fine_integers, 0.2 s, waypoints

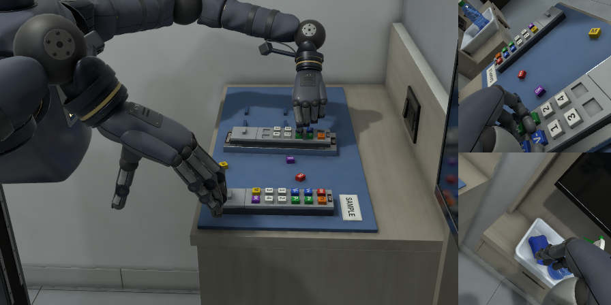R 319 -347 260, 0 0 -100, 100 0 0, 96, tips 15 -12 123, 21 106 124, 4 106 125, -13 107 122, -28 104 102. L 553 281 43, 0 -3 -100, 12 99 -3, 8, tips 18 -30 107, 18 -61 108, 7 -45 62, -10 -43 56, -22 -42 51. Base. Camera 403 -959 643, -1 89 -47, 100 0 -3
31878,-34723,26029,-22215,-22202,13,9600,1495,-1205,12306,2111,10566,12424,395,10633,12532,-1254,10669,12162,-2815,10436,10223,55347,28062,4322,1897,31345,-499,823,1805,-2985,10682,1801,-6127,10821,671,-4487,6240,-1000,-4255,5594,-2201,-4214,5075,0,0,0

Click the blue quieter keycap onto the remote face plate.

31853,-34734,26046,-22215,-22206,8,9600,1492,-1200,12307,2113,10562,12425,393,10631,12533,-1256,10666,12164,-2816,10434,10224,55359,28060,4810,1892,31336,-501,1084,1806,-2811,10654,1801,-6427,10821,671,-4387,6540,-1000,-4155,5794,-2201,-4114,5275,10,0,-6
